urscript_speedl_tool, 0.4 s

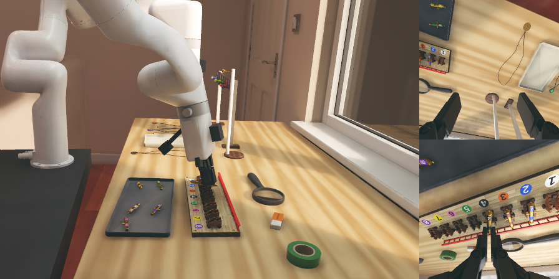R 13 320 818, 26 96 -8, 25 1 97, 5. L -64 182 1099, 0 100 0, -42 0 91, 89. Camera 392, 1 27 96, 100 -5 0

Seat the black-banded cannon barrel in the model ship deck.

speedl(in_tool([-0.043, 0.018, 0.031, -0.19, 0.00, -0.63]), a=5) # right
rq_move(255) # right
speedl(in_tool([0.000, 0.000, 0.000, 0.00, 0.00, 0.00]), a=5) # left
rq_move(0) # left
